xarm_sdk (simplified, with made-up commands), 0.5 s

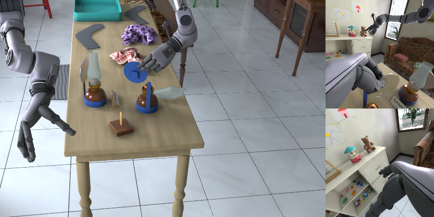R 520 -188 266, 70 36 -62, 32 -93 -17, 96, tips 15 -12 123, 26 105 124, 5 106 125, -16 106 122, -40 102 103. L 71 234 205, -42 -57 -71, -76 65 -7, 0, tips 15 -38 124, 21 -52 125, 5 -50 125, -12 -42 57, -28 -40 51. Base. Camera 1334 -275 889, -76 37 -54, 40 91 6
right.set_servo_cartesian([520.4, -187.9, 266.0, -164.2, -50.0, 7.0])
right.set_gripper_position(850)
right.move_thumb(15.0, -12.0, 123.1)
right.move_index(25.9, 105.4, 124.4)
right.move_middle(5.0, 106.3, 125.3)
right.move_ring(-16.1, 106.2, 121.7)
right.move_little(-39.7, 102.0, 103.2)
left.set_servo_cartesian([71.0, 233.9, 204.9, -174.0, -44.6, -134.8])
left.set_gripper_position(0)
left.move_thumb(15.1, -38.3, 123.6)
left.move_index(20.9, -52.3, 124.9)
left.move_middle(5.0, -49.9, 124.8)
left.move_ring(-11.7, -42.0, 56.9)
left.move_little(-27.7, -40.1, 51.4)
base.move(0.0, 0.0, 0.0)

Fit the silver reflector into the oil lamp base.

right.set_servo_cartesian([521.1, -188.5, 266.4, -164.4, -50.0, 7.0])
left.set_servo_cartesian([101.7, 281.9, 212.6, -176.5, -42.7, -118.8])
left.move_thumb(16.2, -44.1, 121.8)
left.move_index(20.9, -49.3, 123.8)
left.move_middle(5.0, -47.0, 123.4)
left.move_ring(-11.5, -41.3, 57.4)
left.move_little(-27.5, -40.2, 51.4)
base.move(0.1, 0.0, 0.0)
